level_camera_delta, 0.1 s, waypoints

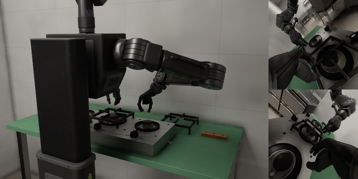R 54 392 1232, 0 100 0, -88 0 47, 25, tips 12 21 104, 20 58 105, 5 59 105, -8 34 56, -18 33 50. L -122 378 1326, -1 100 0, -88 0 48, 26, tips 13 -20 104, 19 -58 105, 5 -59 105, -9 -33 56, -18 -33 50. Base. Camera 521, 0 22 97, 100 1 0

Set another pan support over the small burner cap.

R620514528499501500499t500500500i500500500m499499500r500500499l500500499 L624518504501500499500t499499500i500500500m500501500r500500500l501501500 B501499500
